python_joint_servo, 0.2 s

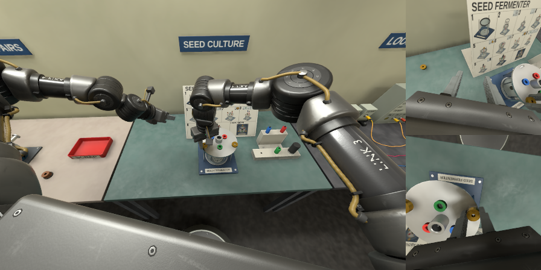R joints 97 -14 -108 73 -73 12 144, 495 82 168, 0 0 -100, -56 83 0, 27. L joints 108 55 -123 123 -34 -31 -54, 576 279 245, 67 -23 -71, -33 -94 0, 49. Torso joints 794. Base. Camera 125 15 686, 63 13 -76, 20 -98 0
right.servo_j([1.691, -0.252, -1.889, 1.273, -1.271, 0.216, 2.511])
right.gripper.move(0.027)
left.servo_j([1.889, 0.956, -2.147, 2.152, -0.598, -0.547, -0.945])
left.gripper.move(0.049)
torso.move(0.794)
base.move(0.000, 0.000, 0.000)

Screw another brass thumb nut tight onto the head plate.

right.servo_j([1.733, -0.264, -1.963, 1.301, -1.187, 0.260, 2.149])
right.gripper.move(0.042)
left.servo_j([1.888, 0.957, -2.147, 2.152, -0.597, -0.547, -0.947])
